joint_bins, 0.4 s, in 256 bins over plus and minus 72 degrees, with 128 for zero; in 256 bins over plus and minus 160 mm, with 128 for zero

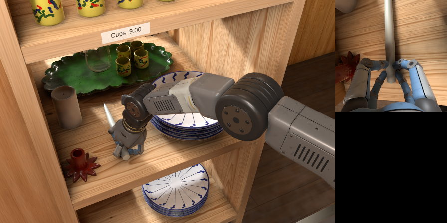R joints 64 76 48 0 34 170, 284 -543 26, 16 -34 -93, -57 74 -37, 23, tips 0 -17 119, 13 0 118, 0 20 121, -21 0 122. Torso joints 7. Camera 446 80 745, -31 -66 -68, -91 42 0

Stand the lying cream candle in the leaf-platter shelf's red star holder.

122 104 180 128 99 128 17 128 128 128 128 128 128 128 128 128 128 128 128 128
